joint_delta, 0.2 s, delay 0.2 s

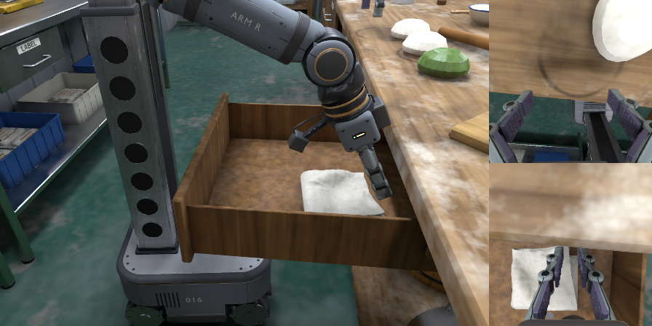R joints -25 36 87 35 -36 3, 377 -422 723, 45 -2 -89, -7 -100 -1, 22. L joints 22 0 78 0 -99 0, 532 216 855, 0 0 -100, 0 -100 0, 106. Torso joints 805. Camera 164 -908 1079, 0 84 -54, 100 -1 -3

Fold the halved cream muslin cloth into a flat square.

R524476442573540381503 L500500499500500500500
